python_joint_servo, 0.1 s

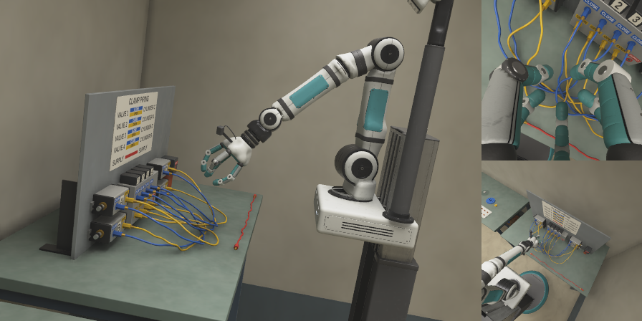R joints -12 -9 143 15 8 107, 504 101 216, 61 16 -78, -21 -91 -35, 45, tips 0 -31 147, 29 -9 147, 18 25 147, -18 25 147, -30 -10 147. Torso joints 702. Base. Camera 285 1620 565, 9 -98 -19, -98 -12 15
arm.servo_j([-0.202, -0.165, 2.500, 0.260, 0.136, 1.866])
arm.gripper.move(0.045)
arm.move_thumb(0.000, -0.031, 0.147)
arm.move_index(0.029, -0.009, 0.147)
arm.move_middle(0.018, 0.025, 0.147)
arm.move_ring(-0.018, 0.025, 0.147)
arm.move_little(-0.030, -0.010, 0.147)
torso.move(0.702)
base.move(0.000, 0.000, 0.000)

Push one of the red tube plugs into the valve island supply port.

arm.servo_j([-0.234, -0.088, 2.420, 0.126, 0.448, 1.807])
arm.gripper.move(0.044)
arm.move_ring(-0.017, 0.024, 0.147)
